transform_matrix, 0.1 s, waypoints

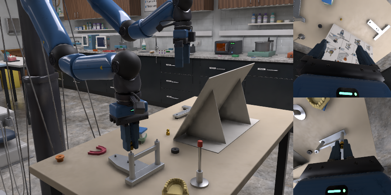R 575 -432 121, 0 0 -100, -59 -81 0, 14. L 624 -39 301, 0 0 -100, 0 100 0, 94. Base. Camera 884 -1060 439, -36 90 -25, 93 37 -4
right matrix: 0.806 -0.592 -0.002 0.575 -0.592 -0.806 -0.003 -0.432 0.000 0.003 -1.000 0.121; gripper: 0.014
left matrix: -1.000 0.000 0.000 0.624 0.000 1.000 0.000 -0.039 0.000 0.000 -1.000 0.301; gripper: 0.094
base: 0.000 0.000 0.000

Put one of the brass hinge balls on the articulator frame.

right matrix: 0.805 -0.593 -0.002 0.575 -0.593 -0.805 -0.003 -0.432 0.000 0.003 -1.000 0.112; gripper: 0.000
